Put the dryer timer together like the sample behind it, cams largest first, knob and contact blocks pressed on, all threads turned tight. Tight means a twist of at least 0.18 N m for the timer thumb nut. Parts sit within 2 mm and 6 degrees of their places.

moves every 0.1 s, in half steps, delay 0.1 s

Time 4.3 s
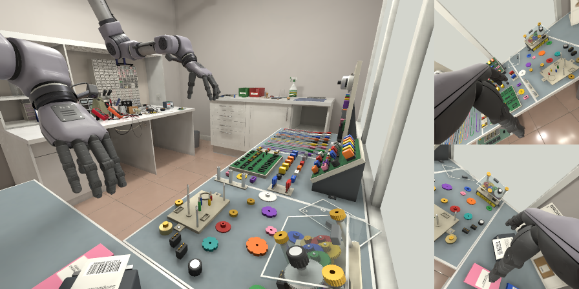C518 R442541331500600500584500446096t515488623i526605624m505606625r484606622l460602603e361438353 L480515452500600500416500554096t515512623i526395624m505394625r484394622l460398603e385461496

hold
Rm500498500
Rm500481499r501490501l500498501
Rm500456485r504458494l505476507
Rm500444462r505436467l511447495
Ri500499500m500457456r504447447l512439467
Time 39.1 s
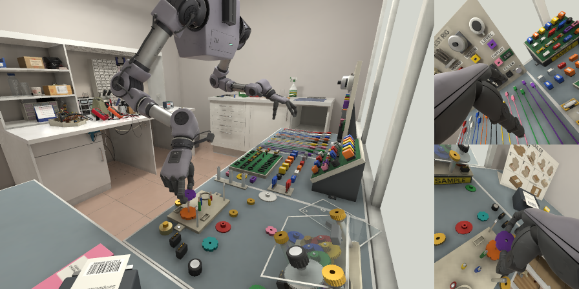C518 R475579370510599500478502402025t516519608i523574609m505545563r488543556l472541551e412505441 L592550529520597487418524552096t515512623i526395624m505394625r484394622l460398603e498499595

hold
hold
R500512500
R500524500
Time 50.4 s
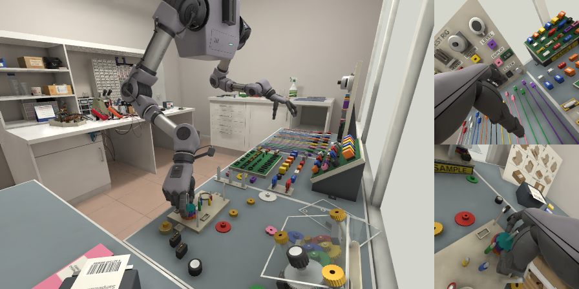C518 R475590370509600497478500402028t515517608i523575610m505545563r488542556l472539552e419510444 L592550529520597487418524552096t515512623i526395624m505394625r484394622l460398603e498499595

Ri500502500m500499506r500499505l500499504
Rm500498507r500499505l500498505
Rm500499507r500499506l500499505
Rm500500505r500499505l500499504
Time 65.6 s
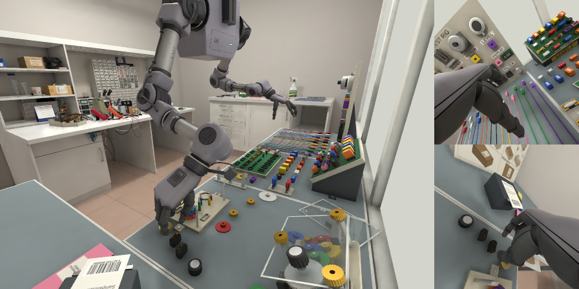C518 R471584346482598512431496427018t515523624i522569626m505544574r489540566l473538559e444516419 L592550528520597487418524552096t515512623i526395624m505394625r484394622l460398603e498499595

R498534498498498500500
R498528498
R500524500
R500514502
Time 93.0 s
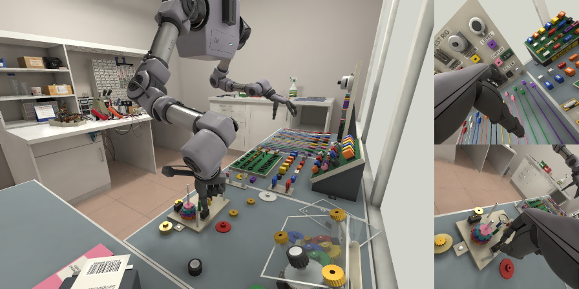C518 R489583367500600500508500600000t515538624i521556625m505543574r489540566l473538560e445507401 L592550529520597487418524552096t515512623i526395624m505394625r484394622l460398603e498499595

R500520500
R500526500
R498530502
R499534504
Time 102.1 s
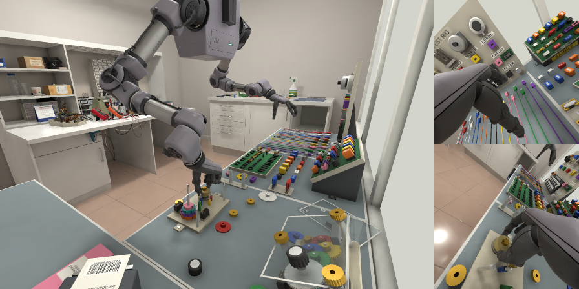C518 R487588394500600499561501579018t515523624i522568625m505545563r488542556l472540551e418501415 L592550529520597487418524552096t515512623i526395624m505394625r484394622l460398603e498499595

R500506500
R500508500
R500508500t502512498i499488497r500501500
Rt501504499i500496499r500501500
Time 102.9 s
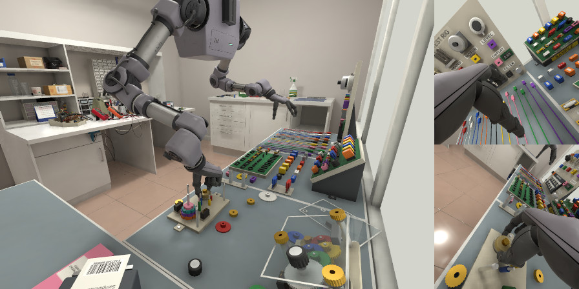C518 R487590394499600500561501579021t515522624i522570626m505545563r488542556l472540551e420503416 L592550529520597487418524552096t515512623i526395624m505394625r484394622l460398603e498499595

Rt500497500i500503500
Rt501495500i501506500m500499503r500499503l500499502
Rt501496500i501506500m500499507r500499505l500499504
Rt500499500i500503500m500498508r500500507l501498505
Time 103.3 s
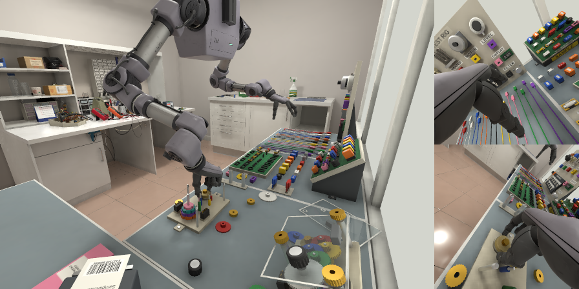C518 R487590394499600500561501579026t515518624i523574626m505544564r488541557l472539552e420503416 L592550529520597487418524552096t515512623i526395624m505394625r484394622l460398603e498499595

Rm500499507r500499506l500499505
Rm500500505r500499505l500499504
Rl500500503
hold
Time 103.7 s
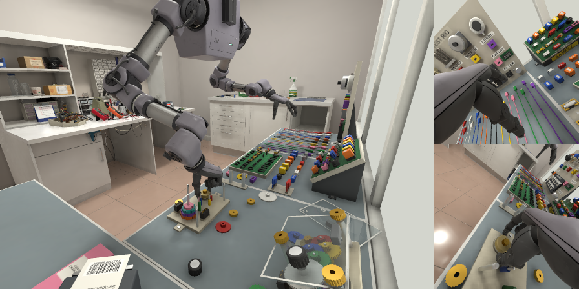C518 R487590394499600500561501579026t515518624i523575626m505543573r489540564l473538558e420503416 L592550529520597487418524552096t515512623i526395624m505394625r484394622l460398603e498499595

Rr500500501
R500496500
R500474500
R500450498
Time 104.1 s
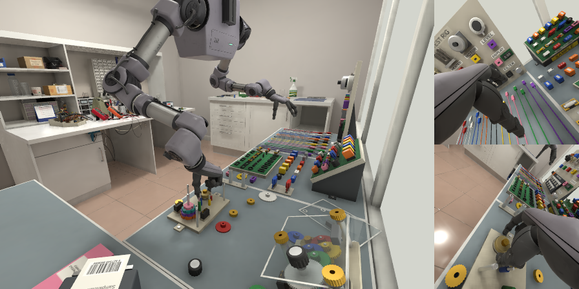C518 R487588394499600500561501579026t515518624i523575626m505543574r489540566l473538559e418502415 L592550529520597487418524552096t515512623i526395624m505394625r484394622l460398603e498499595

R503444490500502498500
R509452479500506498500t500501500i500498500
R519460459502514498500t500505500i499495500
R528466438504524498500t500508500i499492500
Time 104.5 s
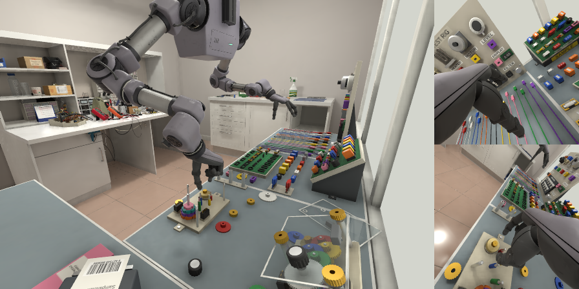C518 R488578391499600499563501577026t515518624i523574626m505543574r489540566l473538559e414494408 L592550529520597487418524552096t515512623i526395624m505394625r484394622l460398603e498499595

R536476419504530498500t500511500i499490500
R537492411503532496500t500501500i500498500
R539516410503534496500t501506499i500493498m500500499r500500499l500500499
R538534416501532496500t501500500i500498500m500500501r500500501l500500501
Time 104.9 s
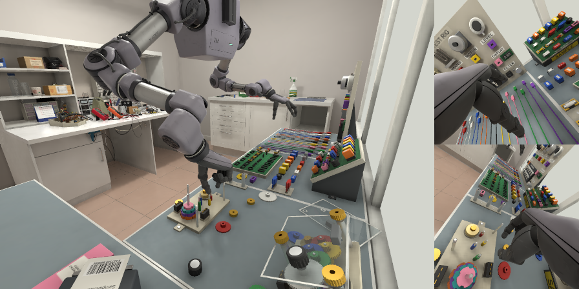C518 R496574373502600502579497561014t515526624i522566626m505543574r489540566l473538559e419491399 L592550528520597487418524552096t515512623i526395624m505394625r484394622l460398603e498499595

R532536433499526496500t500503500i500496500r500500501
R520528453500518498500t500502501m500500501r500500501l500500501
R509516475t500502500i500498500r500500499
Rt500509498i499492498m500500497r500500497l500500498
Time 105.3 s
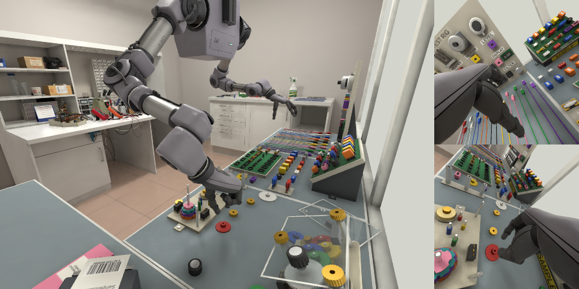C518 R502581359505600503588494547008t515530625i522562625m505543575r489540566l473538560e432500399 L592550528520597487418524552096t515512623i526395624m505394625r484394622l460398603e498499595

Rt500501500i500499500m500500499r500500499l500500499
Rt500505499i500497499
Rt500497501i501504501m500500501l500500501
Rm500500501r500500501
hold
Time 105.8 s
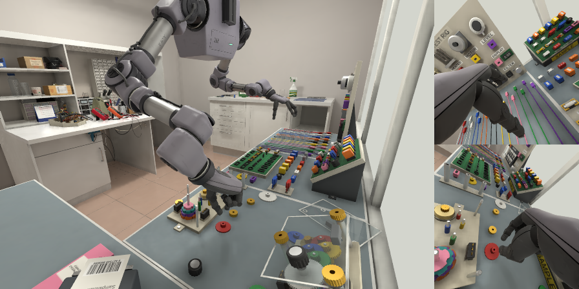C518 R502581359505600503588495547002t515534624i522559625m505543574r489540565l473538559e431500399 L592550529520597487418524552096t515512623i526395624m505394625r484394622l460398603e498499595

hold
R500520498500502500500
R498540498
R498544500
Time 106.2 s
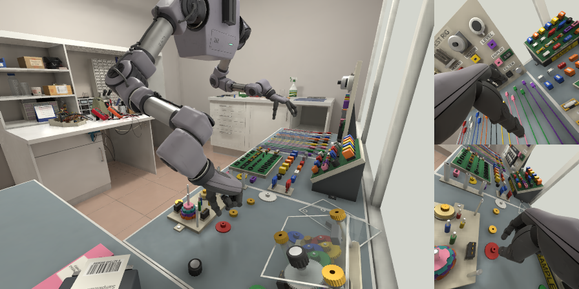C518 R501584359504600502589495546006t515531624i522562625m505543574r489540566l473538560e434502400 L592550528520597487418524552096t515512623i526395624m505394625r484394622l460398603e498499595

R498536500
R500528498
R500522500
R500512500
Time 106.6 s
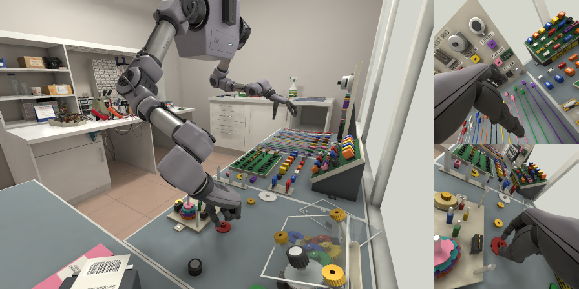C518 R501591359505600503589495546006t515531624i522562625m505543574r489540566l473538560e439505401 L592550529520597487418524552096t515512623i526395624m505394625r484394622l460398603e498499595

hold
hold
Rt499500500i500499500
Rt499504500i499496500
hold
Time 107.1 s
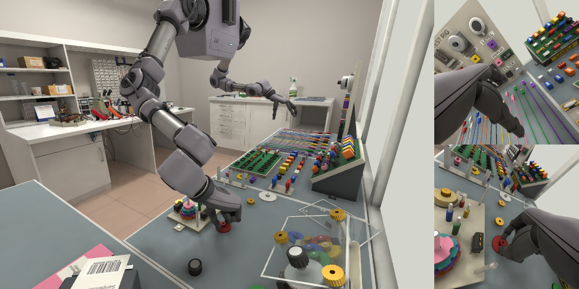C518 R501592359504600502589495546005t516533624i522561625m505543574r489540566l473538560e439506401 L592550528520597487418524552096t515512623i526395624m505394625r484394622l460398603e498499595

R500502502i500501500
Rt500504500i500501500
Rt501502500i500495499
Rt501505498i499489497m500500498r500500498l500500498
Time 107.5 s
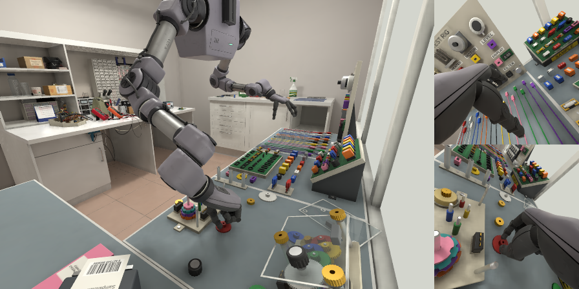C518 R501592359504600502589495546001t515536624i522562626m505543574r489540566l473538560e439506402 L592550528520597487418524552096t515512623i526395624m505394625r484394622l460398603e498499595

Rt501507497i499486495m500500497r500500497
Rt501508497i499489496m500500497l500500497
Rt501509498m500500497r500500497
Rt502509497m500500497r500500497l500500498
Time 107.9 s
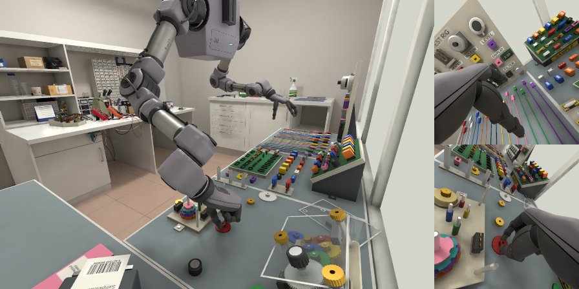C518 R501592359504600502589495546000t514536624i521558625m505543571r489540563l473538557e439506402 L592550528520597487418524552096t515512623i526395624m505394625r484394622l460398603e498499595

Rm500500497l500500498
Rm500500497r500500497l500500498
R500500500
R498488502m500500497r500501497l500501498
R497476506t502508498i499492497m500500497l500501498
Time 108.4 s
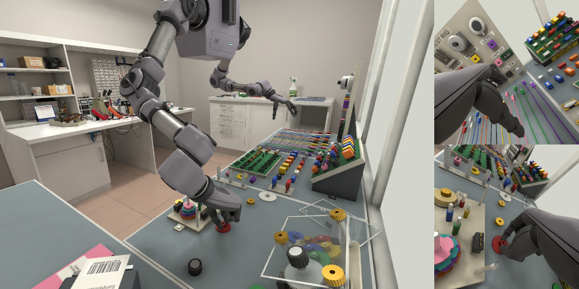C518 R501592359504600502589495546000t514536624i521558625m505543567r489540559l473538555e438505401 L592550529520597487418524552096t515512623i526395624m505394625r484394622l460398603e498499595

R494470513500506500500t503506499i500494498l500501498
R493468521500514500500m500501498r500501499
R486462534500520500500t503507498l500501499
R484456546500524500500t502508498i499493498m500501500r500501500
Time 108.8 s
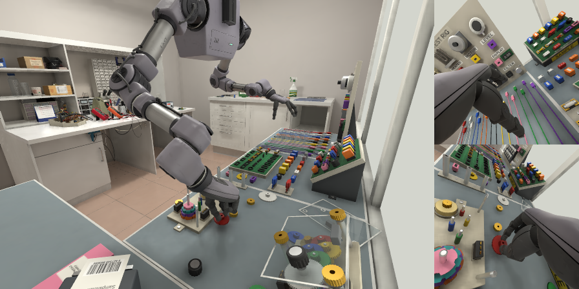C518 R500585362504600502592495540001t515535624i521558625m505544564r488541557l473539552e426500402 L592550529520597487418524552096t515512623i526395624m505394625r484394622l460398603e498499595

R482458551500524498500r500501500
R486468546500522498500t502509497i499491497r500501499
R489480538500518500500t502510497i499490497m500500499l500501499
R490490532500514500500
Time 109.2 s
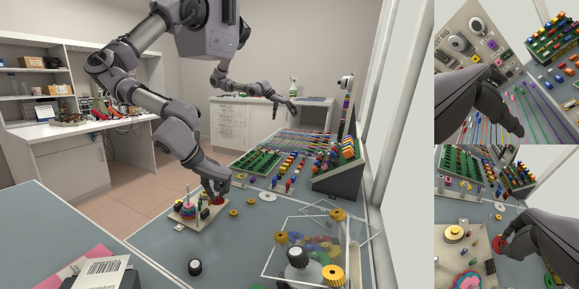C518 R497578371505600501597495525001t515536624i521558625m505545564r488543557l472540552e414491404 L592550529520597487418524552096t515512623i526395624m505394625r484394622l460398603e498499595

R490496534500518500500t502509497
R487500540500522500500
R484506546500524500500
R484510548500524498500
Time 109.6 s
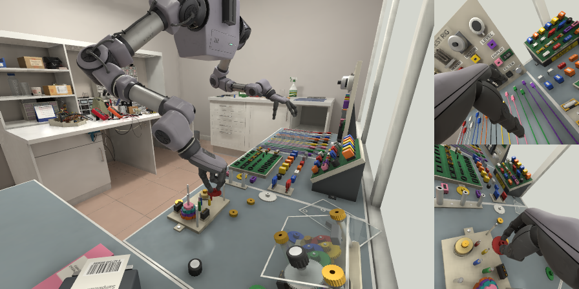C518 R494576380504600500599496510000t514536624i521558626m505545563r488543556l472541551e406488412 L592550528520597487418524552096t515512623i526395624m505394625r484394622l460398603e498499595

R489510538500520498500
R491510525500514500500
R496512515
R497514508500502500500
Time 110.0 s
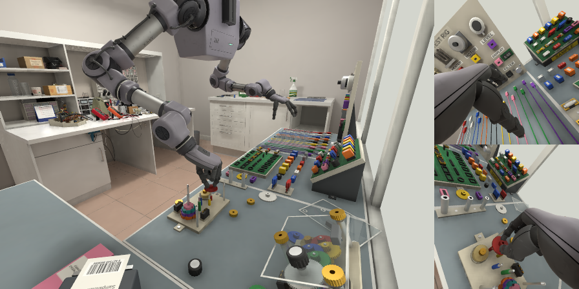C518 R491579388505600499600495496000t514536624i521558626m505545563r488543556l472541551e404491422 L592550529520597487418524552096t515512623i526395624m505394625r484394622l460398603e498499595

R499510504
R500504500
hold
hold
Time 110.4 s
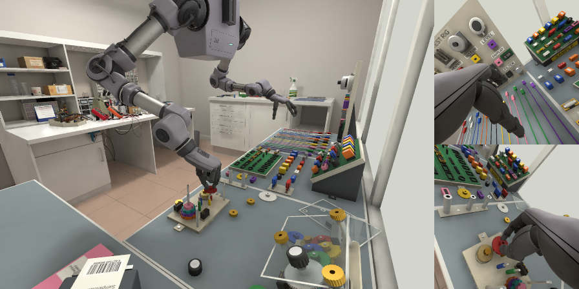C518 R491581388505600499600495496000t514536624i521558626m505545563r488543556l472541551e404493423 L592550529520597487418524552096t515512623i526395624m505394625r484394622l460398603e498499595

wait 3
R500502500502500500500
R500504498506500497500
R499504496507500495500
R500506498
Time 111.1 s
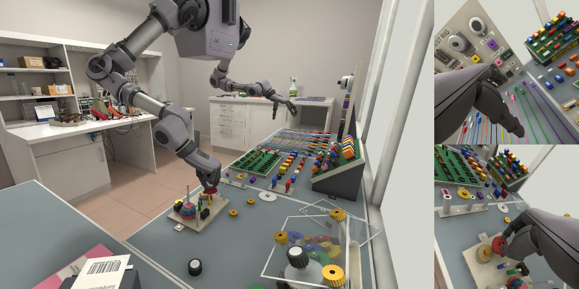C518 R491581388506600502600494496000t514536624i521558626m505545563r488543556l472541551e404492422 L592550529520597487418524552096t515512623i526395624m505394625r484394622l460398603e498499595

R500508500
R500510502
R500510500
R500510500
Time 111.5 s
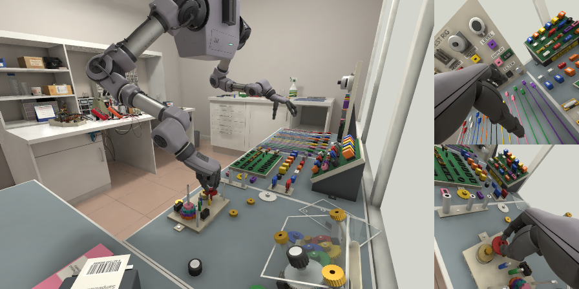C518 R491583388507600503600493496000t514536624i521558626m505545563r488543556l472541551e405493422 L592550529520597487418524552096t515512623i526395624m505394625r484394622l460398603e498499595

R500510500
R500510500
R500508500t501505499i499495498
Rt500499500i500499500
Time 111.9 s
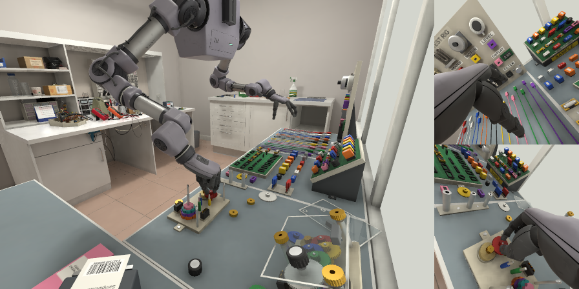C518 R491585388507600503600493496000t514536624i521558626m505545563r488543556l472541551e406495423 L592550529520597487418524552096t515512623i526395624m505394625r484394622l460398603e498499595

Ri500501500
hold
Rt501500500i500501500
Rt500499500i500501500
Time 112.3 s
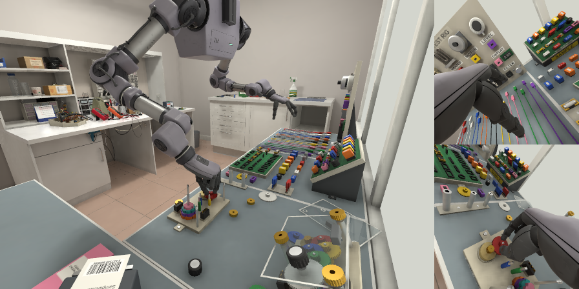C518 R491585388507600503600493496003t514534624i522560626m505545563r488543556l472541551e407495423 L592550529520597487418524552096t515512623i526395624m505394625r484394622l460398603e498499595

Rt500496500i500504500
hold
Rm500499502r500499502l500499502
Ri500501500m500499506r500499505l501498505
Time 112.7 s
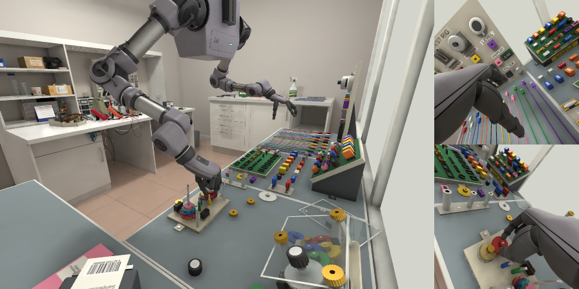C518 R491585388507600503600493496008t514531624i522563626m505544563r488543556l472540551e407495423 L592550529520597487418524552096t515512623i526395624m505394625r484394622l460398603e498499595

Rt501500500m500499507r500498506l501498505
Rm500500506r500499505l500499504
Rm500500505r500499504l500499503
Rr500499503
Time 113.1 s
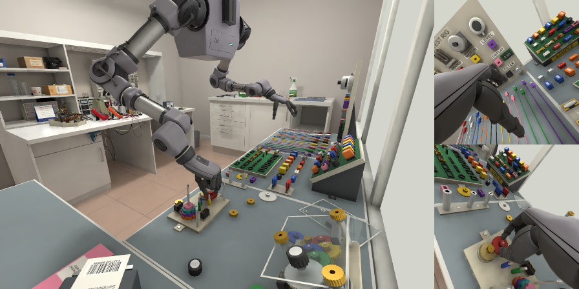C518 R491585388507600503600493496008t515531624i522563626m505543571r489541563l473538557e407495423 L592550529520597487418524552096t515512623i526395624m505394625r484394622l460398603e498499595

Rm500500503r500499503l500499502
R502492504
R507476509500498500500l500500501
R519470526502494500500
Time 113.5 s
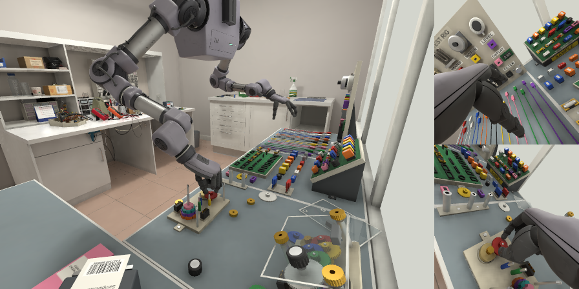C518 R492583389507600503600493496008t515531624i522563626m505543574r489540566l473537559e406494423 L592550529520597487418524552096t515512623i526395624m505394625r484394622l460398603e498499595

R534476548502492498500
R549484570503488496500i500499499
R559486583503486496500
R564484588503484496500i500499500
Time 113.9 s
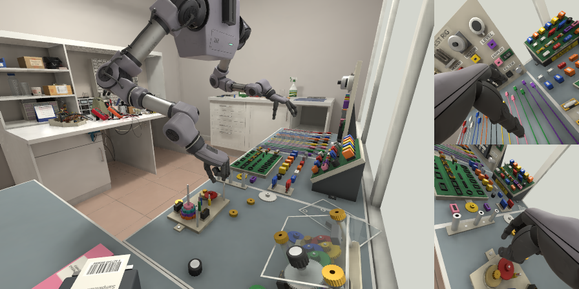C518 R500579400509599505600491503008t515531624i522563625m505543574r489540566l473538559e407498430 L592550529520597487418524552096t515512623i526395624m505394625r484394622l460398603e498499595

R564484588504484498500
R562484589504484498500
R562486587503486496500
R554492576505488495500
